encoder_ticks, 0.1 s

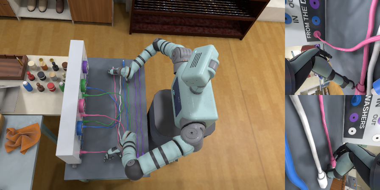R joints 17 54 -47 104 17 -87 69, 429 -394 2, 4 -65 -76, 100 6 0, 14, tips 14 20 91, 14 58 92, 5 36 63. L joints 76 43 -118 108 61 -108 129, 424 271 26, 1 66 -75, -100 1 0, 66, tips 29 18 99, 13 -85 105, 5 -37 62. Torso joints 309. Base. Camera 414 456 1382, -13 -42 -90, -99 4 12
2241,2661,1517,3227,2247,1053,2827,14,14,20,91,14,58,92,5,36,63,2918,2534,700,3272,2737,818,3516,66,29,18,99,13,-85,105,5,-37,62,309,0,0,2048

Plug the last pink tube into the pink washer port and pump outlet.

2242,2660,1516,3224,2245,1054,2828,14,15,20,90,14,58,92,5,36,62,2919,2535,701,3276,2740,812,3521,56,15,8,104,13,-85,105,5,-37,62,309,0,0,2048
